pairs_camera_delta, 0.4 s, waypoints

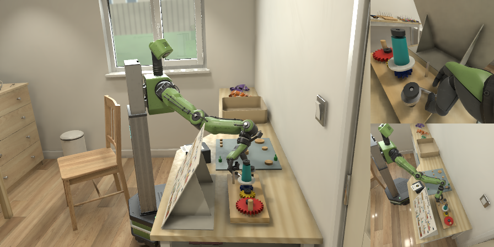R 247 230 1418, 20 98 -5, -93 18 -33, 10, tips 17 29 106, 18 64 108, 6 43 74, -10 40 66. Base. Camera 737, -6 -94 -32

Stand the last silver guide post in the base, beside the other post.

position x=+2 y=+6 z=+0 rotation rx=-0.4 ry=+0.0 rz=-0.1 grip=-1 thumb thumb_x=+0 thumb_y=+0 thumb_z=+0 index index_x=+0 index_y=-1 index_z=+0 middle middle_x=+0 middle_y=+0 middle_z=+0 ring ring_x=+0 ring_y=+1 ring_z=+0 | base forward=+0 left=+0 turn_left=+0.0
